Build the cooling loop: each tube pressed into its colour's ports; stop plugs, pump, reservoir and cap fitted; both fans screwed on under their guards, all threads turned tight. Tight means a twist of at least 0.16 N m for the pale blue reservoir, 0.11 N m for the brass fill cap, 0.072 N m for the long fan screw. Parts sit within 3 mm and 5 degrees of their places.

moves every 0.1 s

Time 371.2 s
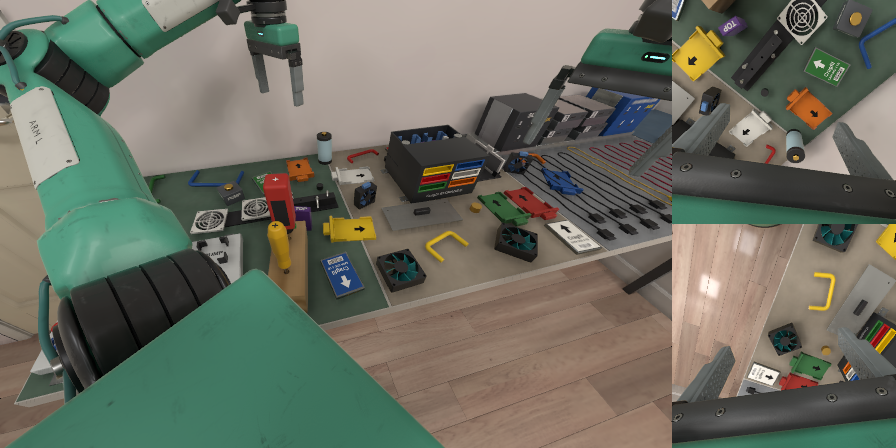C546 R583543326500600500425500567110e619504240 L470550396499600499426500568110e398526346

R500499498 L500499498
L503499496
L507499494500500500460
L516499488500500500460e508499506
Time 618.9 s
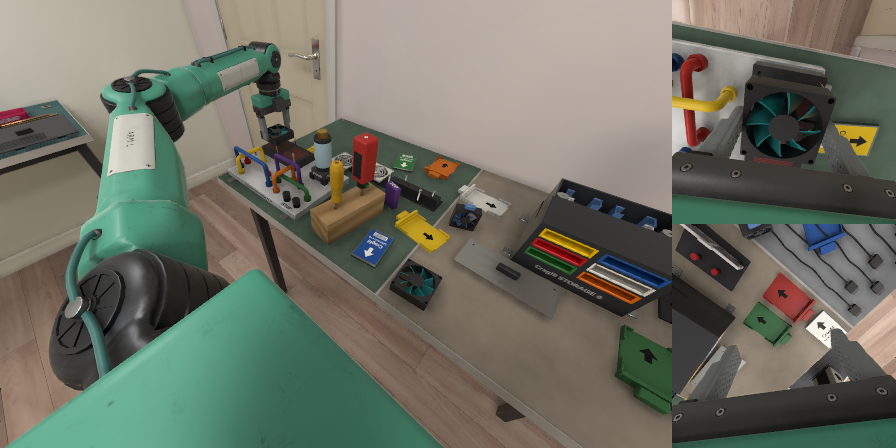C546 R655549268500600501514501401096e635504177 L451597448499600500566501575079e414544362

L500504498
L500504498
L500503499
L500504499
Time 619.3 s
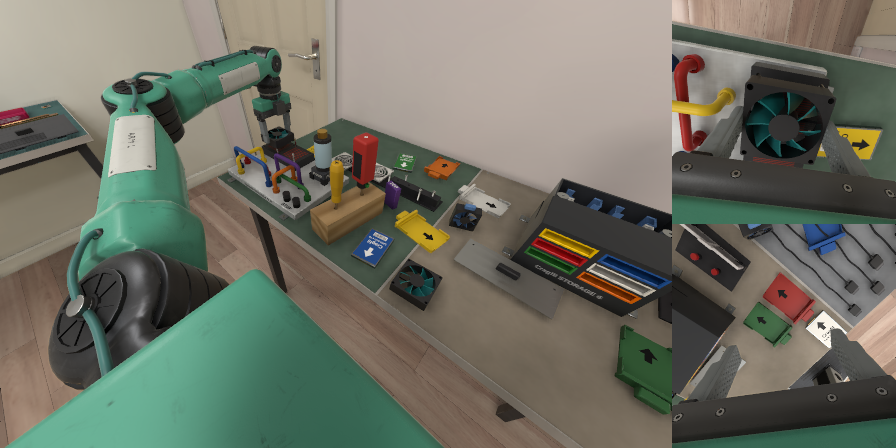C546 R655549268500600501514501401096e635504177 L451599448499600500566501575079e414545362

L500504498
L500504498
L500503499
L500504499
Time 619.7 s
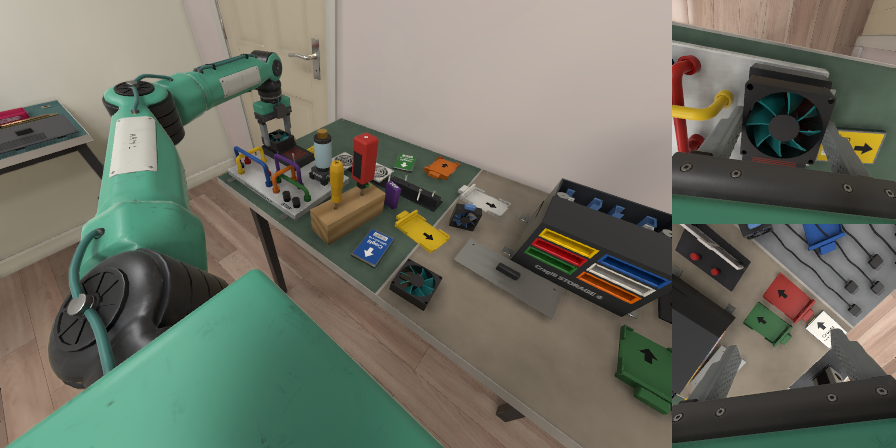C546 R655549268500600501514501401096e635504177 L451602448499600500566501575079e414545362

L500504498
L500504498
L500503499
L500503499
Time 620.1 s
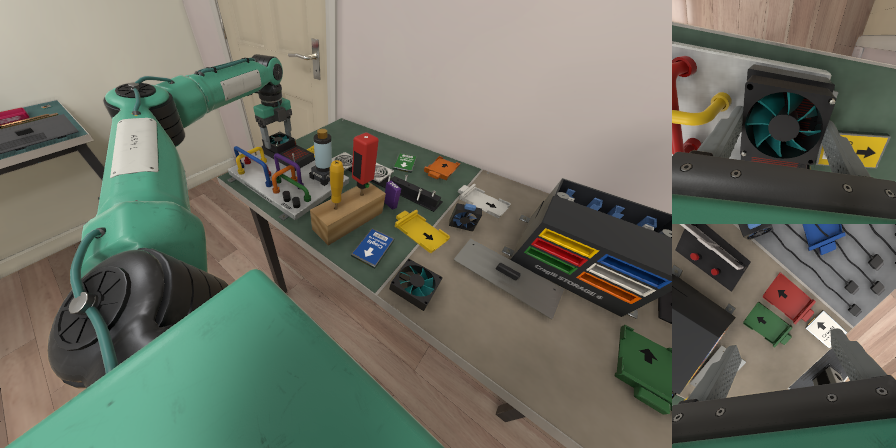C546 R655549268500600501514501401096e635504177 L451604448499600500566501575079e414546362

L500505499
L500507499
L500499499
hold
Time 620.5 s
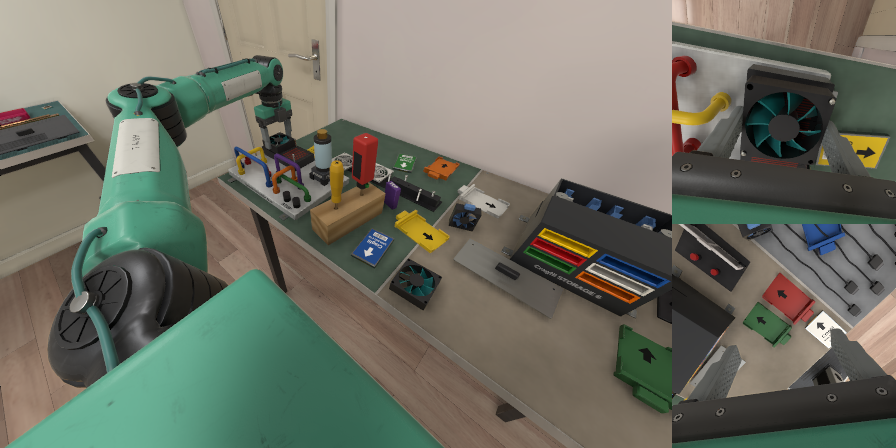C546 R655549268500600501514501401096e635504177 L451604448499600500566501575079e414546363

hold
hold
hold
hold
L500499498500500500510
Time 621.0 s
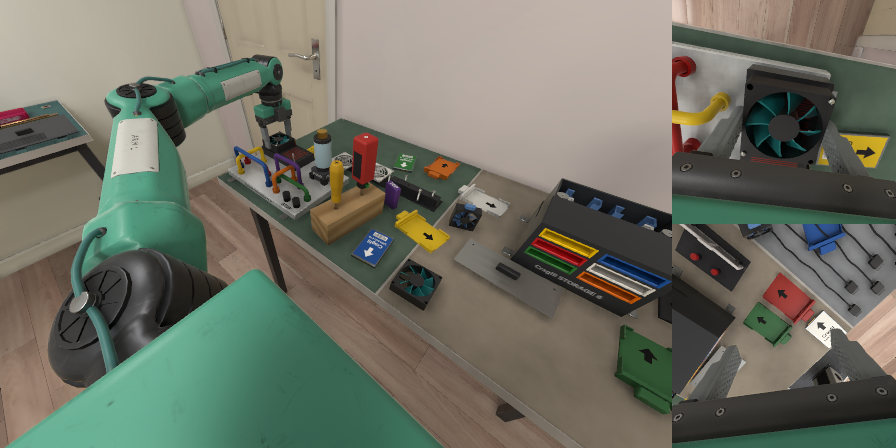C546 R655549268500600501514501401096e635504177 L451604448499600500566501575079e414546362

L500499498500500500508
hold
hold
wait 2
R495502501500499500500 L500492499
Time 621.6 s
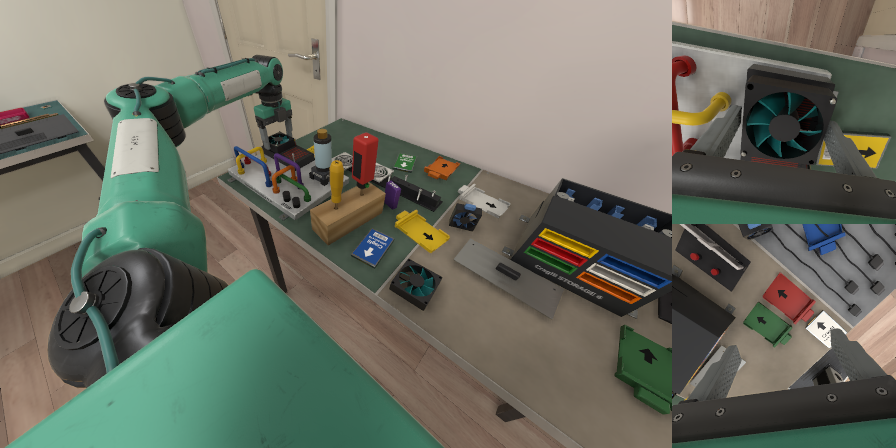C546 R655549268500600501514501401096e635504177 L451604448499600499566501575087e414546362

R488505504500498500500 L500485499
R478510508500496500500 L503476498
R469514512500494500500 L508470497
R462518516500492500500 L522472495
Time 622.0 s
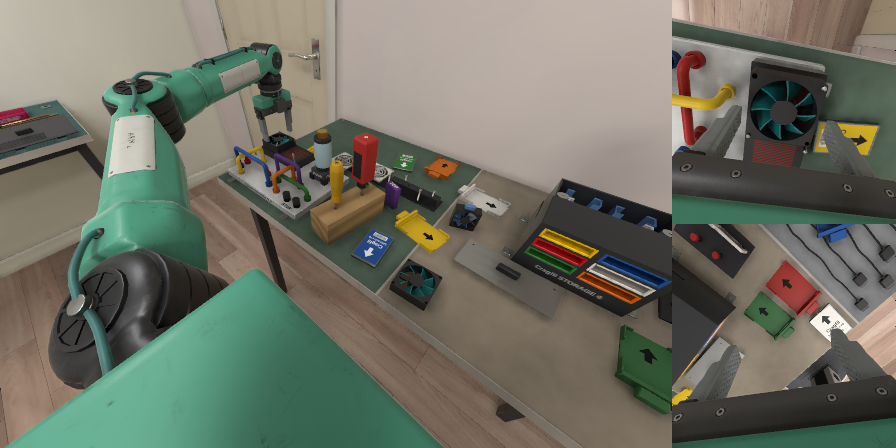C546 R648552271500600500519500402096e635503179 L452597448499600500566501575087e415544362

R458519518500491500500e499495518 L537479492500500500509
R456520519501491500500e498494521 L547486490
R455521519501492501500e498495524 L551490488
R455521519500492501500 L552493486500501500500
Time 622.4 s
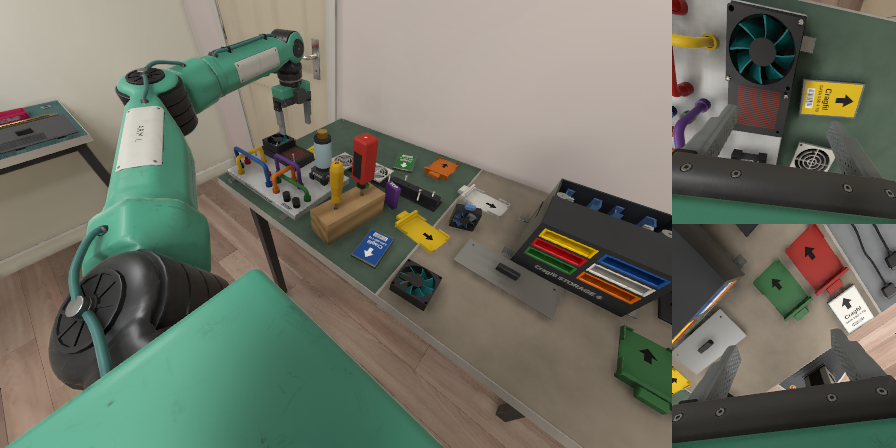C546 R630561279501600501531500405096e634501187 L468590445499600500566501575096e422541365

R456520519500491500500 L552494485e525491507
R456521519501491500500 L551496484e526492507
R456521519501491501500 L551496482e526493506
R456520519500491501500 L550497480e526493505
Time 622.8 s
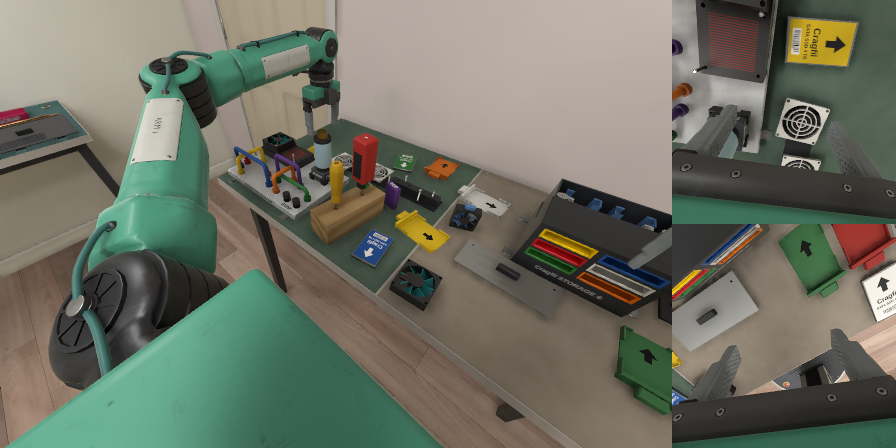C546 R611571288501600501543500410096e632500200 L490588439499600500567501574096e432537367

R456520519500491500500 L550497478500501500500
R456521518501492500500 L548497475
R456521518501492501500 L547497473
R456522518500491501500e486502543 L546498470500501499500e524495503
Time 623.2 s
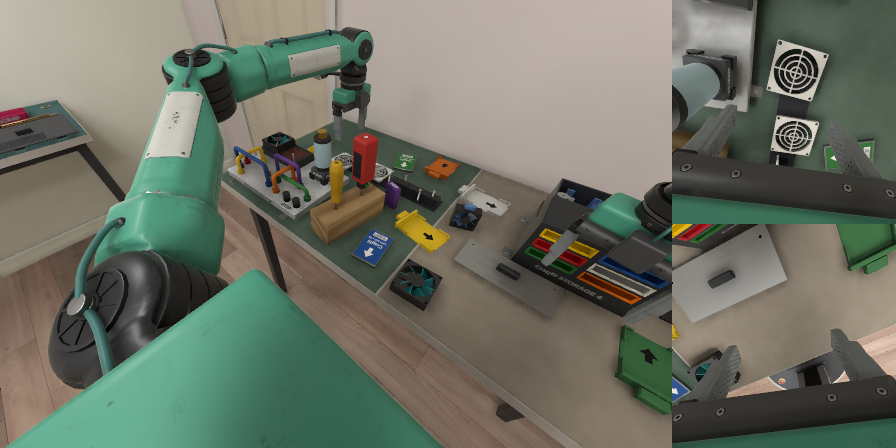C546 R589581297500600500555500417096e628499216 L514587428499600500567501574096e441535369

R456522519500491500500 L545499468e524494502
R456522519500492500500 L543499467e525495502
R457521519501492500500 L541499465e525497502
R457522519501491500500 L541500463e525496501
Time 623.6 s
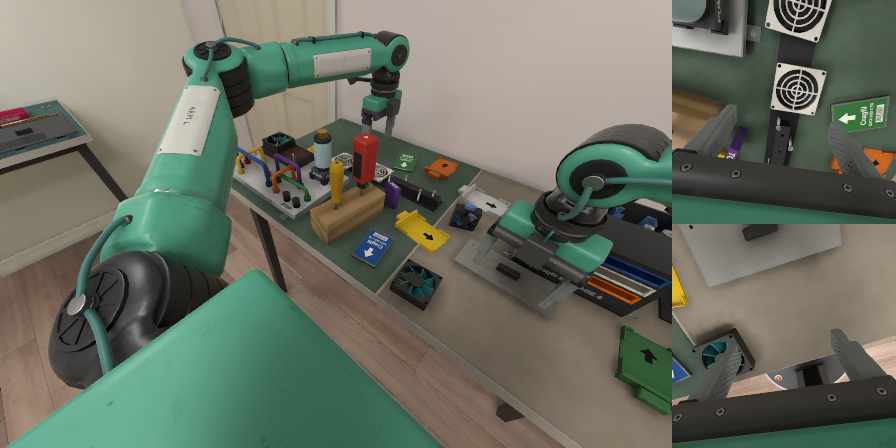C546 R571591306501600500566499425096e619500235 L533588415499600500568501573096e451533370

R457523518501491501500 L539500462500501500500e525496500
R457524518500492501500 L538501462e527498500
R459523518500492500500 L536503462e526498499
R464521516501493500500 L531507466e524499499
